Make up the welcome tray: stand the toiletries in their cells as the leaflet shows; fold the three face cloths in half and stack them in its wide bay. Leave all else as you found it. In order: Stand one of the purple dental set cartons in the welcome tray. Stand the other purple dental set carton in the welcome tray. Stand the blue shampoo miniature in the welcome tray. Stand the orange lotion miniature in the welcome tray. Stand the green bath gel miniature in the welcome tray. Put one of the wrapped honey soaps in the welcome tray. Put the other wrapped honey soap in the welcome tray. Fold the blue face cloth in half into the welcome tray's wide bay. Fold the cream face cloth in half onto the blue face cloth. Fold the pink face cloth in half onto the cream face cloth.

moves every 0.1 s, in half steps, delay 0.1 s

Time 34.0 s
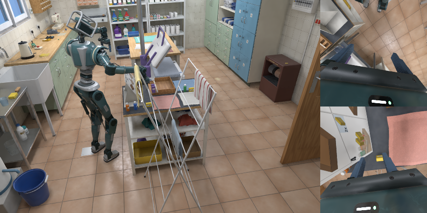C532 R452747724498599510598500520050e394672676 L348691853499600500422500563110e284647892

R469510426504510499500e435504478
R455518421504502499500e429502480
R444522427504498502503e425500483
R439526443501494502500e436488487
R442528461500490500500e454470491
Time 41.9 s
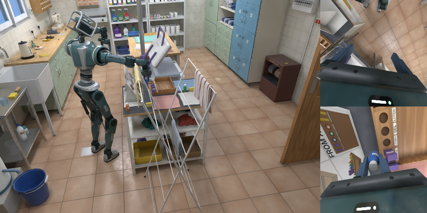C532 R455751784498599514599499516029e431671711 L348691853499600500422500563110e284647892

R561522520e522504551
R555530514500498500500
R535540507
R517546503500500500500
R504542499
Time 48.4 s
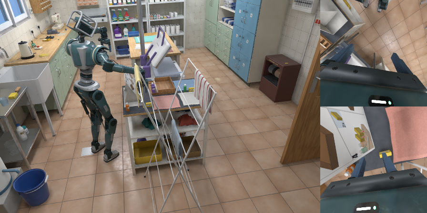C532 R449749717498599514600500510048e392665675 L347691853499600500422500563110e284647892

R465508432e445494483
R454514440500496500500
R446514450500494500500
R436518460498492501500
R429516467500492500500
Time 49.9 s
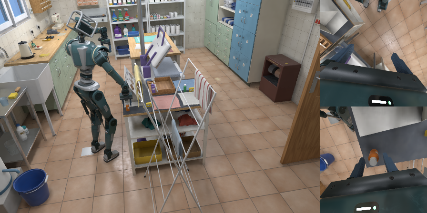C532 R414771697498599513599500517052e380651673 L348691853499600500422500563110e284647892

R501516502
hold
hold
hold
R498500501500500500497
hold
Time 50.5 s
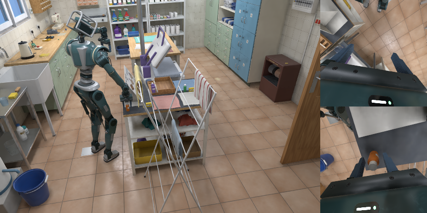C532 R415774697498599513599500517052e383653674 L347691853499600500422500563110e284647892

R500500500500500500497
hold
R500500500500500500497
hold
R500500500500500500497
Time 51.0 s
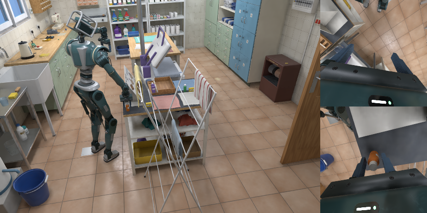C532 R414774697498599513599500517044e383653674 L348691853499600500422500563110e284647892

hold
R500500500500500500497
hold
R500500500500500500497
hold
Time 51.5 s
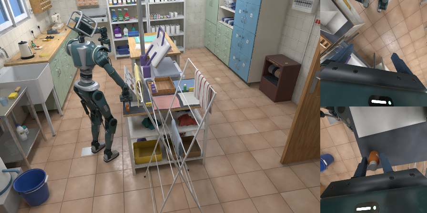C532 R414774697498599513599500517035e383653674 L348691853499600500422500563110e284647892

R500500500500500500497
hold
R500500500500500500497
hold
R500500500500500500497
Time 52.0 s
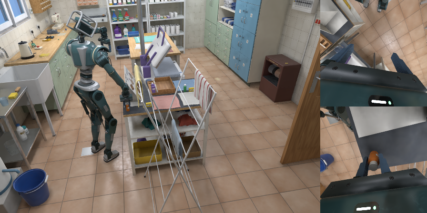C532 R414774697498599513599500517029e383653674 L348691853499600500422500563110e284647892

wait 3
R502488499
R500476497
R502460496
R506452495501500502500
R523452498e493468508
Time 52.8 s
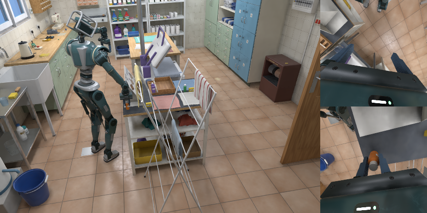C532 R415768696498599513599500517029e380650674 L348691853499600500422500563110e284647892

R543456501
R561464505
R571474510500502500500
R577482513500504500500
R579484517500506500500
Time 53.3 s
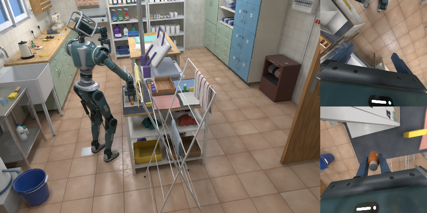C532 R428758698497599514599500516029e382646675 L347691853499600500422500563110e284647892

R577486521500508500500e540520508
R575488525500510500500e541522509
R566490533499508498500e541518512
R558490542499508498500
R541490557
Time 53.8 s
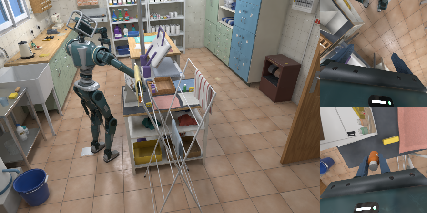C532 R447755704498599514600501509029e393651678 L348691853499600500422500563110e284647892

R525488568
R515488575
R513488579
R509490580e527512513
R507494581502498499500
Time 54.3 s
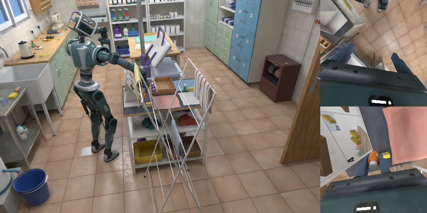C532 R453752723498599513600501508029e402652682 L347691853499600500422500563110e284647892

R502496580
R497500581
R497502581500498500500
R497502581
R497502581502498499500
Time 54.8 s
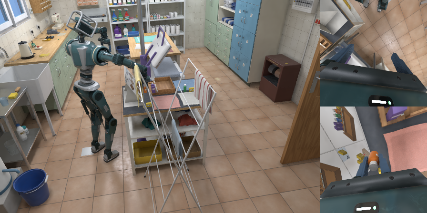C532 R453751744498599514600501509029e411657687 L348691853499600500422500563110e284647892

R496500580502498499500
R496500582500496500500
R497502581
R499502580500498500500
R497502581502498499500
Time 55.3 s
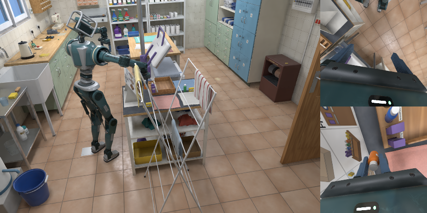C532 R452751765498599514599500512029e421664696 L348691853499600500422500563110e284647892

R497502581
R496500582500498500500
R497500581500496500500
R497500581
R496502580e529528563
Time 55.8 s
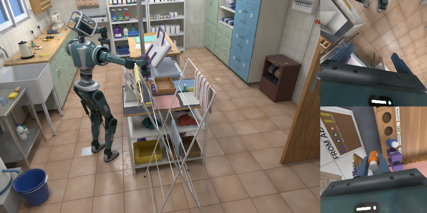C532 R451752786498599514599500514029e430674708 L348691853499600500422500563110e284647892

R496502580500498500500
R501502579
R509506570500498500500
R528508559
R546512546502498499500
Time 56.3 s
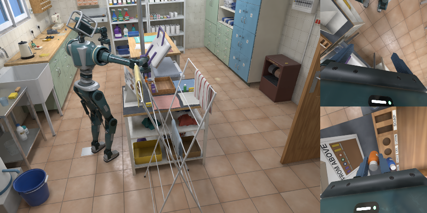C532 R452753805497599513599501516029e436681725 L348691853499600500422500563110e284647892

R558520535
R557526528
R539536516500500500500
R519542506
R506540501
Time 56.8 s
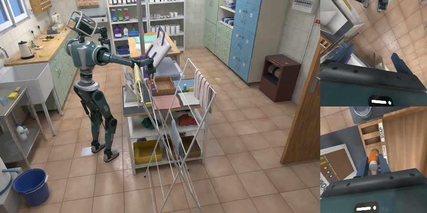C532 R464759813497599514599501516029e438686737 L348691853499600500422500563110e284647892

R500530500
R500516500
hold
R500500500
hold
hold
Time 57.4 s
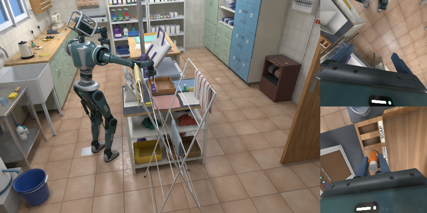C532 R464765813497599514599500516029e437689739 L348691853499600500422500563110e284647892

R500502500
hold
R501504502
R501506502
R500510500
R500510500
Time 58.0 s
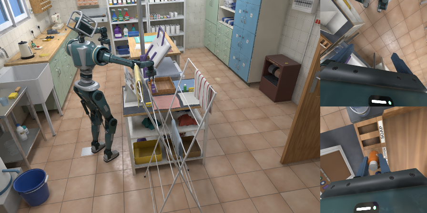C532 R465766813497599514599500516029e437690740 L348691853499600500422500563110e284647892

R500510500499500498500
R500498500500500500500
hold
hold
hold
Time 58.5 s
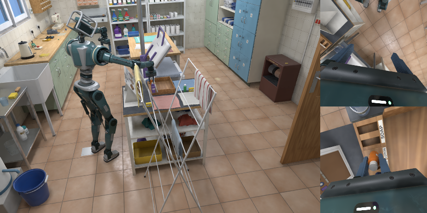C532 R465767813498599514599500516029e437690740 L348691853499600500422500563110e284647892

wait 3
R500500500499500498500
R500500497
hold
R500504497
R500508500
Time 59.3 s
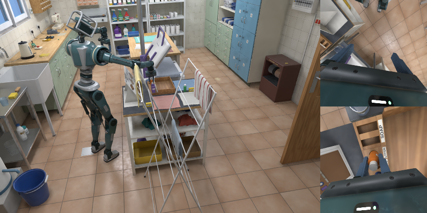C532 R465767813498599513599500516029e437690740 L348691853499600500422500563110e284647892

R500508500
R500508500
R500508500
R500510500
R500510500
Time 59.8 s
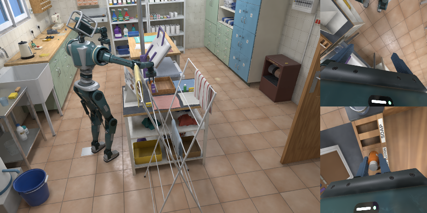C532 R465769813498599514599500516029e437691740 L348691853499600500422500563110e284647892

R500508500
R500508500
R500508500
R500500500
hold
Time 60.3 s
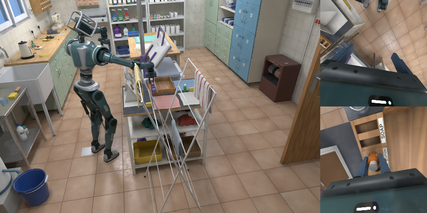C532 R465770813498599514599500516029e436692741 L347691853499600500422500563110e284647892

hold
hold
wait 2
R500500500500500500519
hold
hold
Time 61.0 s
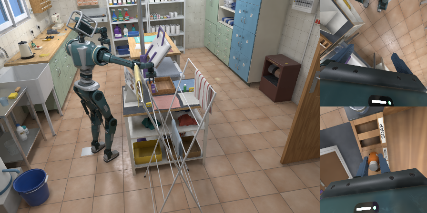C532 R465770813498599514599500516030e436691741 L348691853499600500422500563110e284647892

hold
hold
hold
R500488500
R500472500
R500454500
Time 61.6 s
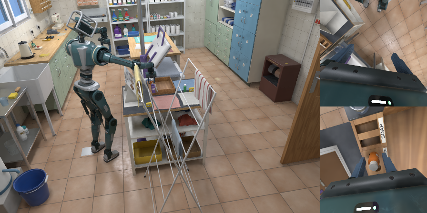C532 R465770813498599513599500516048e437691740 L348691853499600500422500563110e284647892

R499442498
R498428501
R496420501498498501500
R490420500498490501500
R484424499497482500500
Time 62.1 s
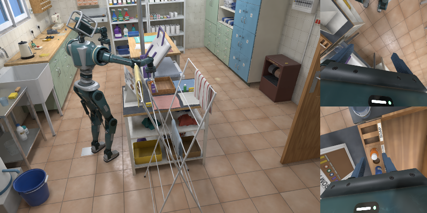C532 R464754813498599513599500517048e438685737 L348691853499600500422500563110e284647892

R478430496497476500500
R473434497496472498500
R472438498496470498500
R470438500494468499500
R470438497496470501500
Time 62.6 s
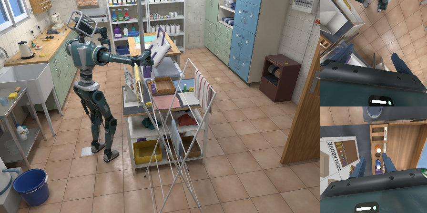C532 R458735812497599510593499538048e438679734 L348691853499600500422500563110e284647892

R469438498497470500500
R470438500496470498500
R469440498494468499500
R464442499494470499500
R457446499496470498503
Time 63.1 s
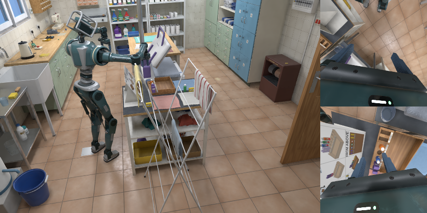C532 R450719811496600505578500562048e439675735 L347691853499600500422500563110e284647892

R446452500497470500500
R437458502499470498506e502482506
R428464503499470498500
R421468503498470497509
R415470502496470498500
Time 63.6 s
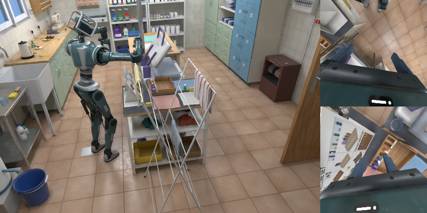C532 R436707811498600502559499581054e440671737 L348691853499600500422500563110e284647892

R416468504499470498500
R425472503499472498500e502474526 Le500502500
R437478502499478498503e500470524
R452484503499484498500e501480522
R465488503498488501500e500484517
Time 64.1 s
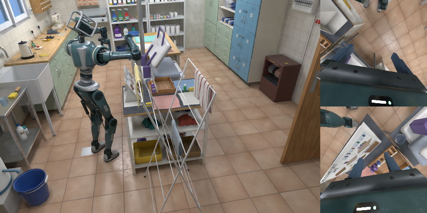C532 R416700811501600500537500593060e440666743 L347691853499600500422500563110e284647892

R483494500498494501500e501488504
hold
hold
hold
B498500496
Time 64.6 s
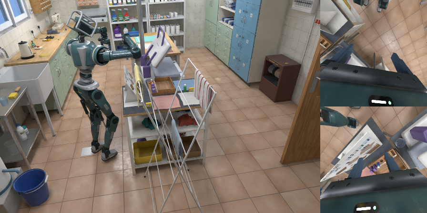C532 R411698811501600499532500595060e440664746 L348691853499600500422500563110e284647892

B491499485
B482499469
B472499453
B464499441
B459498432
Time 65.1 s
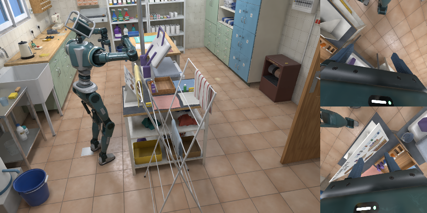C532 R410699794500600499541501591060e434664730 L351691842499600500429500570110e290647889

B457498428
B457499427
B460499432
B465499440
B471499451
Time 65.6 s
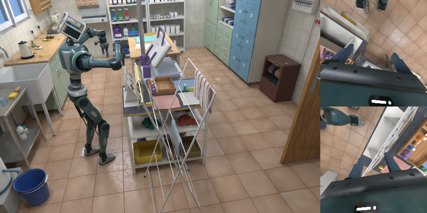C532 R398698752500600499563500578060e405664684 L352691813499600500449499586110e306647874

R501500502 B481499467
B490500483
B498500496
B501499501
B501497500
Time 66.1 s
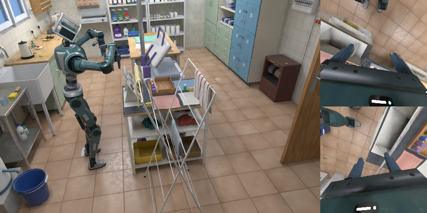C532 R391698739500600499569500572060e390664667 L351691804499600500456500590110e311647866

B500495499
B499493498
B498492498
B498491498
B499490498
